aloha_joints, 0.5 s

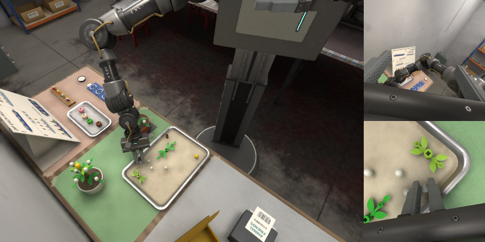R joints 56 57 -109 90 -12 -15 -100, 488 -381 29, 41 24 -88, 50 -87 0, 14. L joints 95 23 -51 144 -47 -25 -33, 326 -76 693, 14 -99 -7, -95 -16 27, 110. Torso joints 906. Camera 827 -96 865, -57 -16 -80, -28 96 0
[1.659, 0.395, -0.896, 2.509, -0.822, -0.428, -0.575, 1.00, 0.979, 0.989, -1.910, 1.569, -0.212, -0.259, -1.741, 0.12, 0.906]

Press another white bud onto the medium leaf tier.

[1.655, 0.395, -0.897, 2.508, -0.821, -0.428, -0.580, 1.00, 0.962, 1.025, -1.941, 1.842, -0.179, -0.501, -1.717, 0.00, 0.907]
